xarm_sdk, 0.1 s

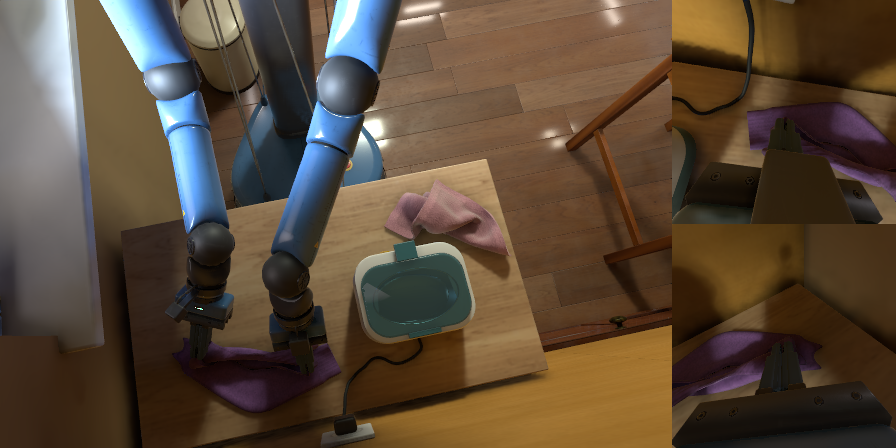R 652 -270 226, 75 -36 -56, -43 -90 0, 3. L 717 -75 226, 67 -2 -74, -4 -100 0, 2. Base. Camera 679 -6 1151, -23 4 -97, 20 98 0
right.set_servo_cartesian([651.6, -269.5, 226.2, 179.7, -55.9, -25.1])
right.set_gripper_position(30)
left.set_servo_cartesian([716.9, -74.9, 226.3, -179.8, -41.9, -2.3])
left.set_gripper_position(22)
base.move(0.0, 0.0, 0.0)

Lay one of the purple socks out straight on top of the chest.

right.set_servo_cartesian([660.5, -267.3, 210.8, 179.8, -55.8, -25.1])
right.set_gripper_position(42)
left.set_servo_cartesian([726.6, -73.9, 210.8, -179.9, -41.9, -2.1])
left.set_gripper_position(5)
base.move(0.0, 0.1, 0.0)
